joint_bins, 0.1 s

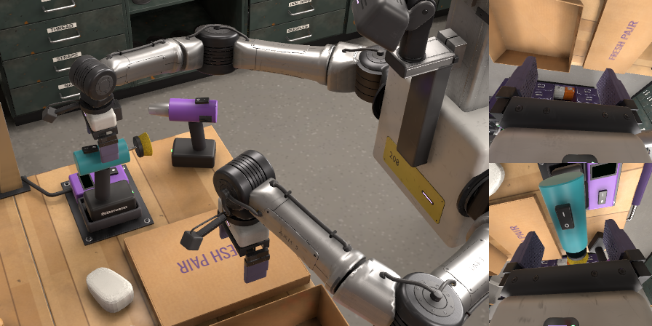R joints 85 45 -70 69 81 -103 21, 632 -390 1112, 0 0 -100, 1 -100 0, 94. L joints 106 28 -85 95 105 -101 69, 515 99 1224, 0 0 -100, 0 -100 0, 94. Torso joints 373. Base. Camera 856 824 2202, -31 -65 -69, -91 41 2

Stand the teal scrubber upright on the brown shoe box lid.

125 127 128 127 127 131 127 220 128 128 128 128 128 128 128 255 128 128 128 128
